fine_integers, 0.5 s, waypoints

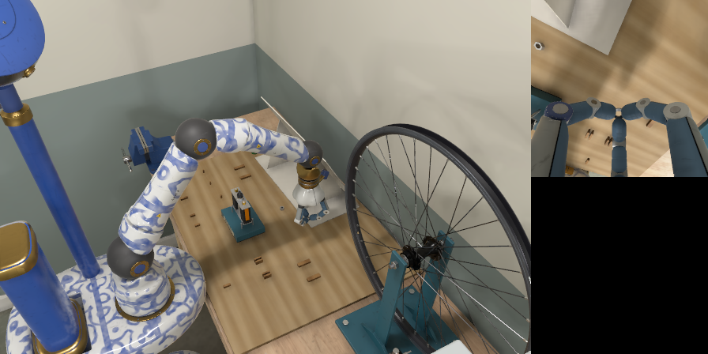R 573 22 120, 0 -1 -100, -2 -100 1, 10, tips 0 -14 133, 10 6 133, -12 6 133. Base. Camera 87 -810 1140, 29 69 -66, 90 -43 -4
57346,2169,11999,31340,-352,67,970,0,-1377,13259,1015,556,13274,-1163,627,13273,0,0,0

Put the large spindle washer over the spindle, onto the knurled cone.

45130,15164,16605,30702,6337,-59,0,0,-1036,13040,510,268,12905,-639,360,12898,2,-13,-1
